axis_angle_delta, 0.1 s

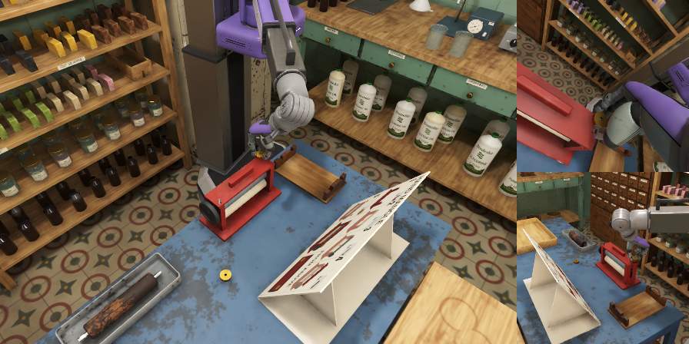R 355 -511 146, 3 -1 -100, -97 23 -3, 21, tips 14 29 122, 25 64 123, 5 65 123, -8 28 65, -17 31 57. Base. Camera 737 -1162 852, -35 60 -72, 85 53 2

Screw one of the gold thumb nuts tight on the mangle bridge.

position: 0.0 0.0 0.1; gripper: 0.6; thumb: 0.6 2.6 -1.1; index: -0.4 -1.7 -0.5; middle: 0.0 -1.4 -0.7; ring: 0.0 0.1 -0.2; little: 0.1 0.0 0.1
base: 0.0 0.0 0.0
